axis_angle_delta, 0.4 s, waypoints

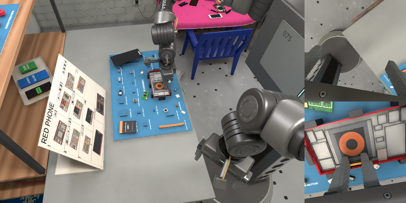R 398 -319 44, 0 -1 -100, -8 -100 1, 20. L 400 190 245, 0 0 -100, 59 -81 0, 110. Base. Camera 623 349 836, -14 -58 -80, -97 23 0

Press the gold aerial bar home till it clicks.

right position: 1.6 0.6 1.9; rotation: 0.06 0.00 1.00 9.2
left position: 0.2 -0.1 0.0; rotation: -0.34 0.34 -0.88 0.9
base: 0.0 0.0 0.0
